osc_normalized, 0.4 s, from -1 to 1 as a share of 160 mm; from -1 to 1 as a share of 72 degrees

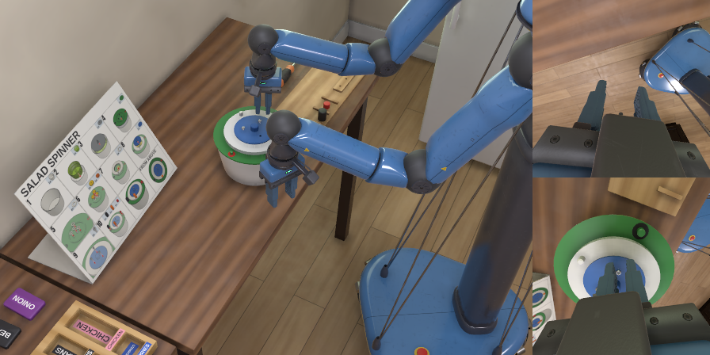R 565 -202 168, 0 0 -100, -99 10 0, 16. L 541 118 176, 0 0 -100, -86 -51 0, 41. Base. Camera 651 1219 1458, -5 -67 -74, -100 6 0

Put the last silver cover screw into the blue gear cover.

[-0.345, -0.360, -0.078, 0.001, -0.003, 0.489, 0.58, 0.000, 0.000, 0.000, 0.000, 0.000, 0.000, 0.13, 0.000, 0.000, 0.000]
